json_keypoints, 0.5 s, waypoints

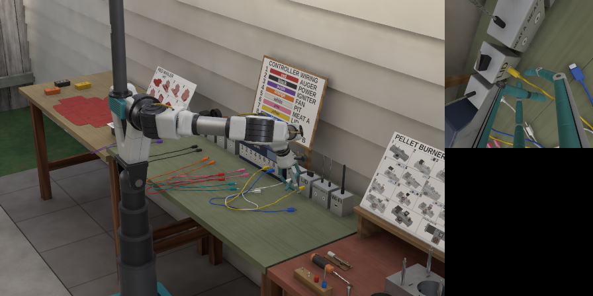R 629 -266 47, 42 3 -91, -91 -6 -42, 50, tips 0 54 154, 18 11 200, -17 11 199. Base. Camera -908 -2318 1330, 46 80 -40, 87 -50 0
{"arm": {"points": [579.2, -269.4, 155.4, 661.3, -263.6, 61.3, 597.6, -267.8, 31.8], "thumb": [0.0, 53.6, 154.5], "index": [17.6, 10.6, 199.8], "middle": [-17.4, 11.0, 199.5]}, "base": [0.0, 0.0, 0.000]}

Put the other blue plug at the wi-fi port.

{"arm": {"points": [559.0, -271.3, 183.1, 640.8, -272.8, 88.7, 577.6, -271.3, 59.6], "thumb": [0.0, 53.2, 154.6], "index": [18.0, 10.9, 199.7], "middle": [-17.0, 9.9, 199.5]}}
